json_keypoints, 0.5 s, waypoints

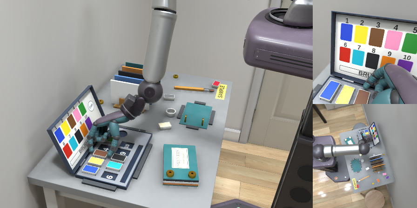R 488 290 27, -9 54 -83, 99 16 0, 28, tips 15 17 124, 15 77 125, 6 44 69, -10 41 61, -21 40 56. Base. Camera 27 931 705, 34 -77 -54, -90 -43 4
{"arm": {"points": [498.8, 224.7, 126.9, 464.4, 286.0, 26.7, 511.9, 293.8, 26.8], "thumb": [15.4, 17.1, 124.4], "index": [15.1, 76.7, 125.4], "middle": [6.4, 43.6, 69.4], "ring": [-9.7, 40.9, 61.5], "little": [-21.3, 39.7, 55.9]}, "base": [0.0, 0.0, 0.000]}

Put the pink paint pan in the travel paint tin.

{"arm": {"points": [508.2, 191.2, 195.0, 473.3, 252.6, 95.1, 520.9, 260.5, 94.9], "thumb": [15.5, 18.3, 124.3], "index": [15.1, 77.3, 125.4], "middle": [6.4, 43.6, 73.4], "ring": [-9.7, 41.0, 64.7], "little": [-21.4, 39.7, 58.7]}, "base": [-0.2, 0.2, 0.000]}
